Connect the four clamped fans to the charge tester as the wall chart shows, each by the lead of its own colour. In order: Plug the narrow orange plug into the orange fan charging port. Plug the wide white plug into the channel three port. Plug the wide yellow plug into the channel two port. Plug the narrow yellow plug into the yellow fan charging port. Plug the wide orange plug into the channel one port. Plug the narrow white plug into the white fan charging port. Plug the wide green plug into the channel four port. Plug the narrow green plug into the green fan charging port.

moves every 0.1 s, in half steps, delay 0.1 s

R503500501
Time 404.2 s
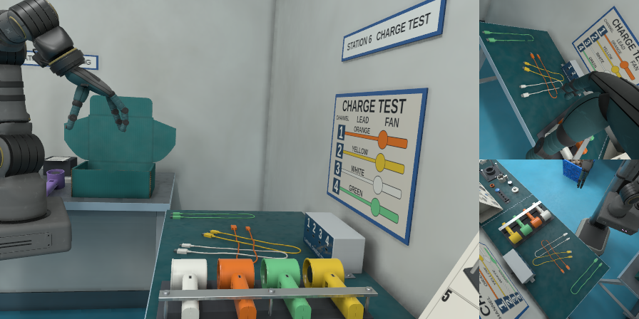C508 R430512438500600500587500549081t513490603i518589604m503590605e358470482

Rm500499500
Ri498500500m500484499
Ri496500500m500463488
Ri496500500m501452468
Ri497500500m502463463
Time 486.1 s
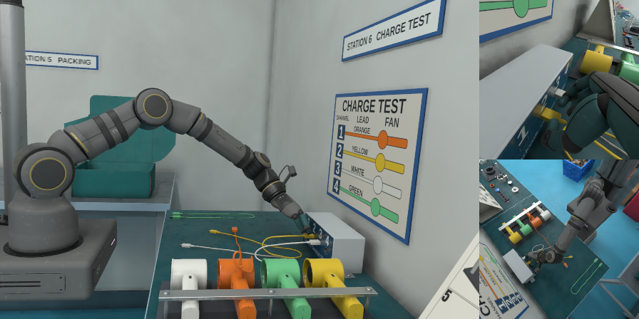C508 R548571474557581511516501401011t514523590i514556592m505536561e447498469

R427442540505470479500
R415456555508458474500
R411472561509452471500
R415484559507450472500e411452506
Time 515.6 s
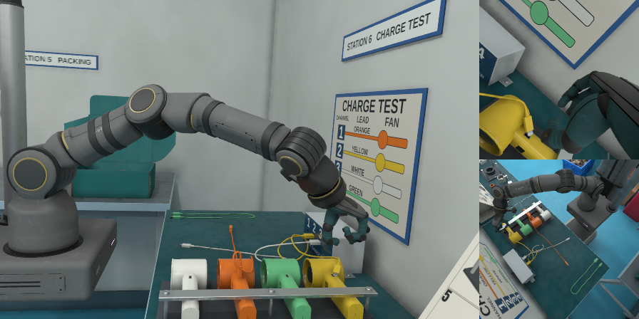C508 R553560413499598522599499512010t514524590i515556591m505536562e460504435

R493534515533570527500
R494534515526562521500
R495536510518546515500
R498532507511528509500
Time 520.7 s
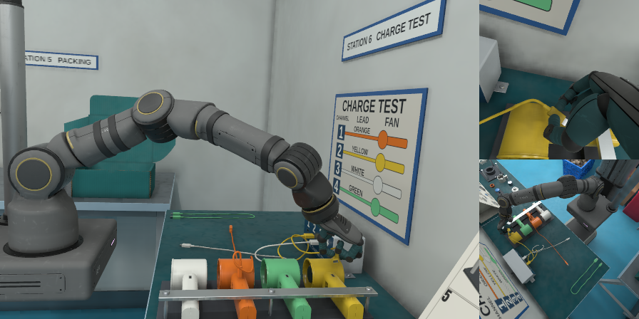C508 R552566418497592540595515472002t515528591i516547591m506538553e460503443

R479438518488514464500
R461448522485524457500
R441464531483536457500
R418490545485550469500
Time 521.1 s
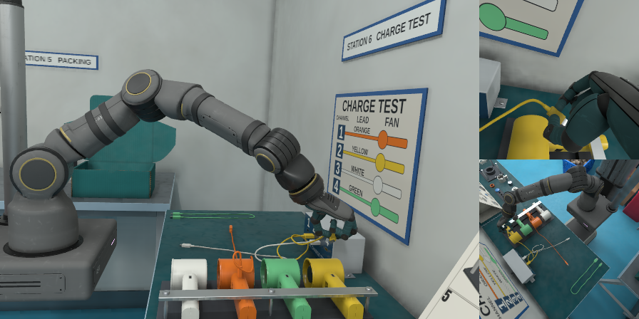C508 R549557421520592533593494463002t515528591i516547591m506538553e448489450

R398512559490562484500
R382532569496568501500e396448542
R375544573499570515500
R374550576502570523500
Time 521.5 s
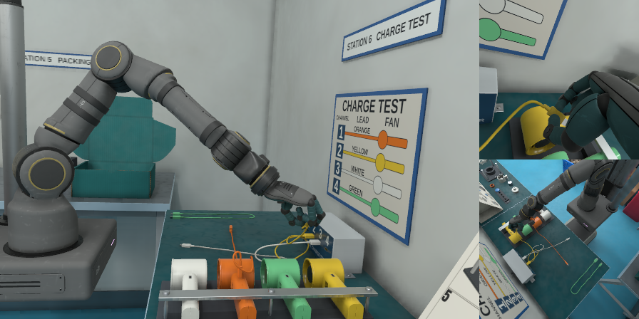C508 R534557430538591519574482435001t515528591i516546591m506538553e430479456

R374550577502570531500
R377548579502572535500
R376548583501572540500
R377548585502570544500
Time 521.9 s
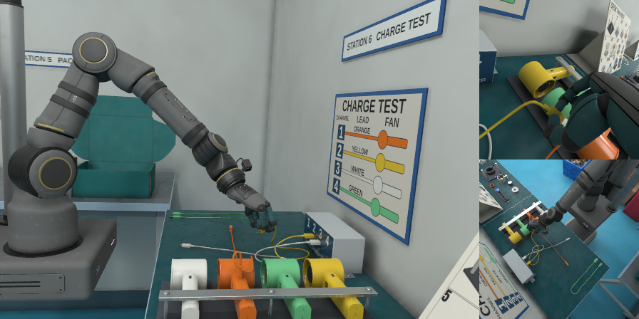C508 R516564440531595508550491414001t515528591i516546591m506538553e424476456

R383548583501568544500
R400550571501558540500
R426554555500546532500
R455558535501530521500
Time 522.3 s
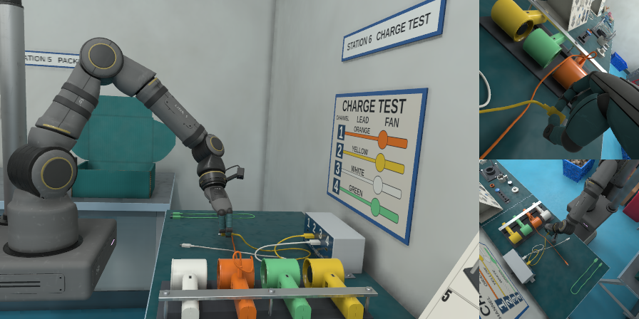C508 R494574453507600500512499401001t515528591i516546591m506538553e426480464

R479560518
R494556506
R499548503
R502538499
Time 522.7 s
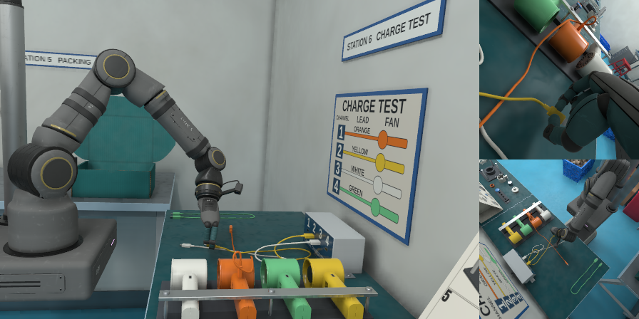C508 R490582457501600499503499400001t515528591i516546591m506538553e429483468

R501528497
R501518497t501509495i500495498
R502512499
hold
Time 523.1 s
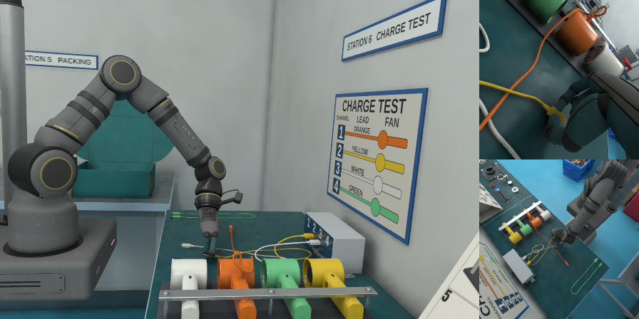C508 R490587457500600499503499400001t515528591i516546591m506538553e432486470

hold
hold
R502500499
hold
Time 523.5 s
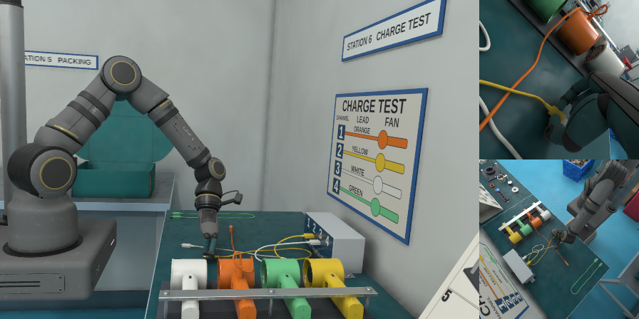C508 R490588457501600500503500400001t514529590i515547592m506538553e432486470

hold
hold
hold
hold
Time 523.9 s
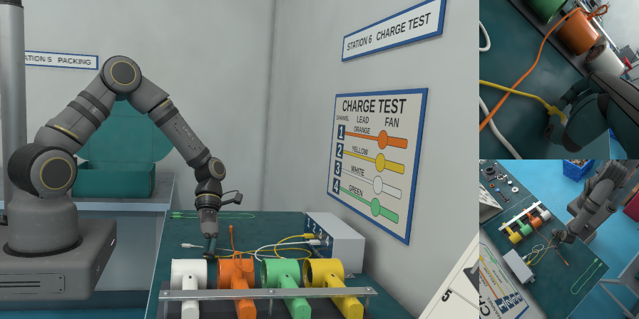C508 R490587457501600500503500400001t514529590i515547592m506538553e432486470

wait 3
Rt501504498i501497499
Rt500499500i500499500
Ri500501500
Rt500498500i500502500
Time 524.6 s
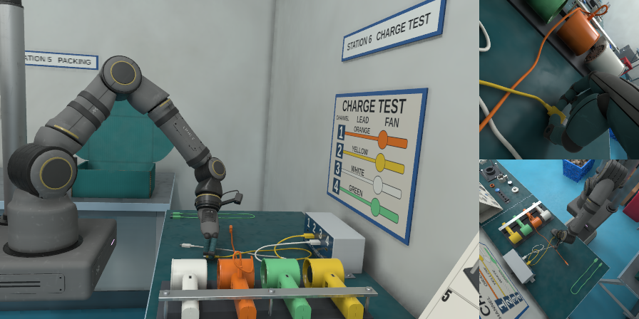C508 R490587457501600500503500400002t515528590i516548592m506538553e432486470

Rt500497500i500503500
Rt500496501i500504500
Rt500494501i499508499m500499504
R499498498t500496500i499506499m500500505
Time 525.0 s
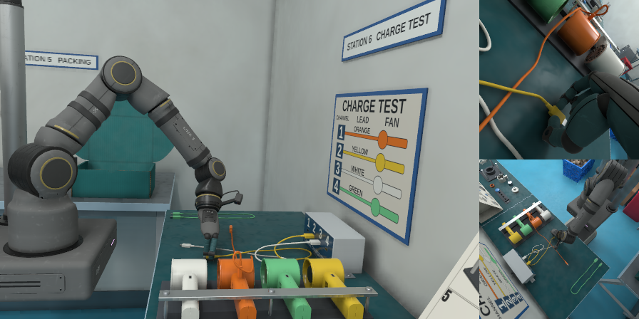C508 R490588457500600500503500400006t514525590i515551592m506538553e432486470

Rt500499500i499504500m500500506
Rm500500505
Rm500500504
Rm500500503
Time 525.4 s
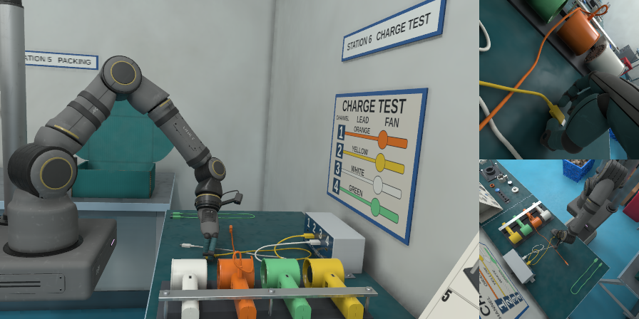C508 R490587457500600500503500400012t514522591i514557592m506537560e432486470

hold
hold
R502492499
R502480499
